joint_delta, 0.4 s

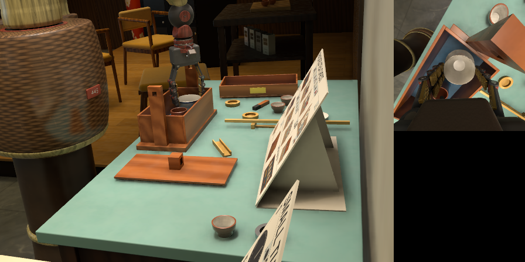R joints -50 31 50 90 5 9 -91, 319 349 865, -1 1 -100, 69 73 0, 81. Torso joints 429. Base. Camera 1007 -988 1313, -42 84 -35, 91 42 -9

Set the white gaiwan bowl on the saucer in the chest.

R500516504487504492496492 B500500500
